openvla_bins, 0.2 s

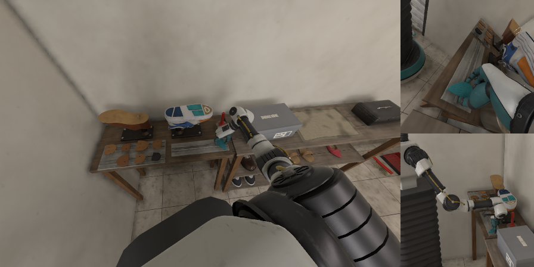R 128 56 879, 0 62 79, -99 10 -8, 26, tips 15 19 125, 15 75 125, 6 44 70, -10 41 62, -21 39 56. Base. Head -30 52. Camera 754, 0 -62 -79

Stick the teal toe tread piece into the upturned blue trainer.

128 128 128 128 128 128 29 128 128 128 128 128 128 128 128 127 128 128 127 128 128 127 128 128 128 128 128
